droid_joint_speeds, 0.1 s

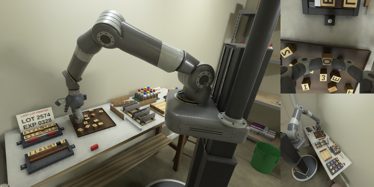R joints -23 61 -40 89 34 53 -9, 679 -52 41, 4 -4 -100, 76 -65 6, 18, tips 0 -22 158, 30 118 163, 0 19 160, -30 119 162. Torso joints 861. Base. Camera 186 667 571, 15 -91 -39, -98 -18 6

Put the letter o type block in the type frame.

[-0.30, -0.20, -0.11, 0.10, -0.16, 0.14, 0.23, 0.90, 0.000, 0.000, 0.000, 0.000, 0.000, 0.000, 0.000, 0.000, 0.000, 0.000, 0.000, 0.000, 0.000, 0.000, 0.000, 0.00]
